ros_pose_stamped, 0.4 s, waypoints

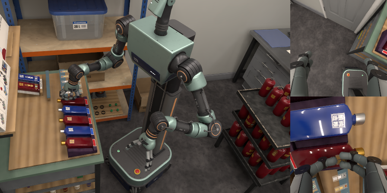R 429 -331 83, 24 -12 -96, 83 -49 27, 4, tips 0 -12 127, 12 10 129, -12 9 129. L 421 310 212, 43 0 -90, 0 -100 0, 126, tips 0 75 145, 12 -74 147, -12 -74 147. Base. Camera 961 737 1331, -54 -45 -71, -73 67 13
right_pose: {position: {x: 0.4294, y: -0.3312, z: 0.0826}, orientation: {x: 0.859, y: 0.495, z: 0.076, w: 0.112}}
right_gripper: {position: 0.0040}
right_thumb: {thumb_x: 0.0000, thumb_y: -0.0118, thumb_z: 0.1275}
right_index: {index_x: 0.0115, index_y: 0.0097, index_z: 0.1287}
right_middle: {middle_x: -0.0115, middle_y: 0.0090, middle_z: 0.1287}
left_pose: {position: {x: 0.4214, y: 0.3104, z: 0.2120}, orientation: {x: 0.975, y: 0.002, z: 0.222, w: 0.001}}
left_gripper: {position: 0.1261}
left_thumb: {thumb_x: 0.0000, thumb_y: 0.0751, thumb_z: 0.1454}
left_index: {index_x: 0.0115, index_y: -0.0741, index_z: 0.1465}
left_middle: {middle_x: -0.0115, middle_y: -0.0741, middle_z: 0.1465}
base: {forward: 0.0000, left: 0.0000, turn_left: 0.000}

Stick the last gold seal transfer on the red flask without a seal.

right_pose: {position: {x: 0.4295, y: -0.3317, z: 0.0816}, orientation: {x: 0.862, y: 0.496, z: 0.061, w: 0.084}}
right_gripper: {position: 0.0020}
right_thumb: {thumb_x: 0.0000, thumb_y: -0.0104, thumb_z: 0.1275}
right_index: {index_x: 0.0115, index_y: 0.0098, index_z: 0.1296}
right_middle: {middle_x: -0.0115, middle_y: 0.0091, middle_z: 0.1294}
left_pose: {position: {x: 0.4212, y: 0.3104, z: 0.2121}, orientation: {x: 0.975, y: 0.002, z: 0.222, w: 0.001}}
base: {forward: -0.0001, left: -0.0001, turn_left: 0.000}
